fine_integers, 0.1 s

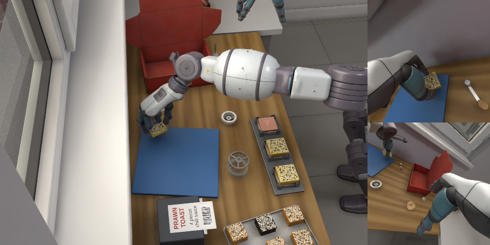R 686 106 250, 0 0 -100, 100 0 0, 119, tips 21 -14 152, 30 130 154, 6 130 155. L 998 493 76, 3 1 -100, -76 -64 -3, 34, tips 21 -20 153, 21 -95 155, 9 -54 86. Base. Camera 767 1375 1182, 10 -63 -77, -99 -14 -1
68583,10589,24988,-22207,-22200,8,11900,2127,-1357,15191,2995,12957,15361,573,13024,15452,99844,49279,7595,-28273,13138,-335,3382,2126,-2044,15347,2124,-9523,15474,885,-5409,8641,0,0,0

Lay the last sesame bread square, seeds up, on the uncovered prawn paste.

68542,10609,25008,-22214,-22203,4,11900,2124,-1353,15192,2996,12954,15362,572,13022,15453,96120,48398,9201,-28015,13699,-332,1882,2144,-2331,15333,2133,-9177,15463,883,-5406,8628,2,4,1
